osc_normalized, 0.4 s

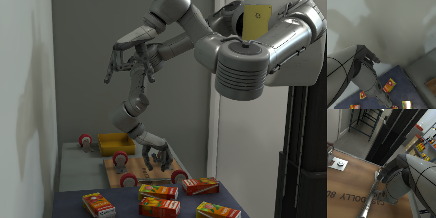R 423 -100 879, -8 -6 -99, -97 25 6, 28, tips 15 27 134, 25 71 135, 7 72 135, -11 44 71. L 557 177 1252, 0 0 -100, -100 0 0, 73, tips 9 10 133, 16 -110 135, 7 -47 80, -11 -43 72. Base. Camera 688 1297 1445, -19 -95 -24, -98 19 2

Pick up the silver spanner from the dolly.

[-0.012, 0.000, 0.037, -0.012, -0.005, -0.769, 0.53, 0.004, 0.020, -0.001, 0.000, 0.000, 0.000, 0.000, -0.007, 0.002, 0.000, 0.000, 0.000, 0.000, 0.000, 0.000, 0.000, 0.000, 0.000, -0.40, 0.000, 0.000, 0.000, 0.000, 0.000, 0.000, 0.000, 0.000, 0.000, 0.000, 0.000, 0.000, 0.000, 0.000, 0.000]
